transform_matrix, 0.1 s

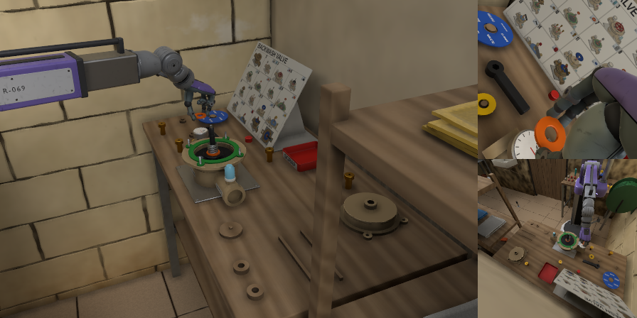R 757 63 158, 0 1 -100, 98 19 1, 32, tips 15 20 122, 23 68 123, 6 67 123, -8 28 66, -17 31 57. Base. Camera 170 -1062 694, 47 73 -49, 83 -56 -4
matrix: -0.191 0.982 0.005 0.757 0.982 0.191 0.007 0.063 0.006 0.006 -1.000 0.158; gripper: 0.032; thumb: 0.015 0.020 0.122; index: 0.023 0.068 0.123; middle: 0.006 0.067 0.123; ring: -0.008 0.028 0.066; little: -0.017 0.031 0.057
base: 0.000 0.000 0.000

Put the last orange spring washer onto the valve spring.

matrix: -0.062 0.998 0.000 0.741 0.998 0.062 0.003 0.006 0.003 0.000 -1.000 0.185; gripper: 0.018; thumb: 0.015 0.035 0.118; index: 0.023 0.062 0.122; middle: 0.006 0.059 0.120; ring: -0.008 0.028 0.064
